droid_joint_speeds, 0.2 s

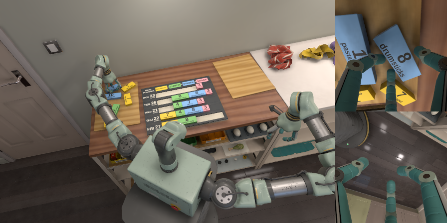R joints 116 62 -91 105 -124 136 -130, 428 -355 166, 0 0 -100, 56 -83 0, 48, tips 0 -54 147, 18 11 147, -19 10 147. L joints 102 69 -101 43 -124 113 -6, 434 699 30, 0 0 -100, 53 85 0, 48, tips 0 54 146, 18 -10 147, -18 -11 147. Torso joints 263. Base. Camera -220 -212 1041, 50 36 -79, 48 -87 -10

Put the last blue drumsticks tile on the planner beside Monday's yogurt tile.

[0.00, 0.00, 0.00, 0.00, 0.00, 0.00, 0.00, 0.66, 0.000, 0.000, 0.000, 0.000, 0.000, 0.000, 0.000, 0.000, 0.000, 0.00, 0.00, 0.00, 0.01, 0.00, 0.00, 0.01, 0.78, 0.000, -0.035, 0.000, -0.042, 0.021, -0.001, 0.041, 0.025, 0.000, 0.000, 0.000, 0.000, 0.00]
